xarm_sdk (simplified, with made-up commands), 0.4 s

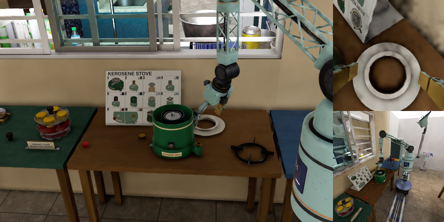R 470 -616 51, 29 -28 -92, -70 -72 0, 159. Base. Camera 439 1021 1041, 13 -86 -50, -99 -12 -5
arm.set_servo_cartesian([470.4, -615.9, 51.0, -179.8, -23.5, -44.3])
arm.set_gripper_position(770)
base.move(0.0, 0.0, 0.0)

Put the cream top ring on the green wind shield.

arm.set_servo_cartesian([476.8, -621.4, 32.9, -179.9, -23.8, -44.3])
base.move(0.1, 0.0, 0.0)
